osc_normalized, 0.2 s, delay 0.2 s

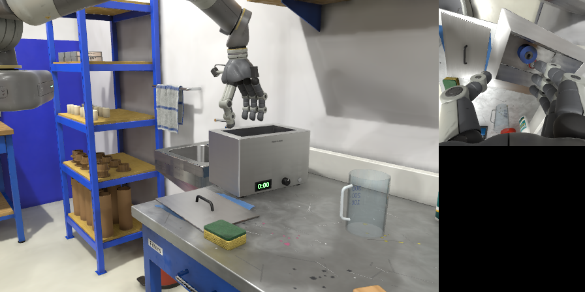R 690 129 1025, 10 4 -99, 83 55 10, 84, tips 0 -55 176, 30 53 178, 0 53 179, -30 53 178. Camera 332 -926 1179, 26 94 -22, 96 -26 0

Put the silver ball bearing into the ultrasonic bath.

done
